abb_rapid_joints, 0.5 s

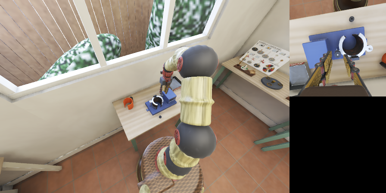R joints 24 9 33 92 0 46 156, 533 -223 195, 0 0 -100, 0 100 0, 35. Torso joints 259. Camera 47 160 923, 55 -23 -80, -38 -93 0
MoveAbsJ [24.0,9.2,32.8,91.5,0.1,46.3,156.1], vmax, fine, tool0;
g_MoveTo 35.3;
Set_torso [259.4];

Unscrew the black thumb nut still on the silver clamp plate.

MoveAbsJ [24.1,10.1,33.1,91.0,0.2,45.1,166.9], vmax, fine, tool0;
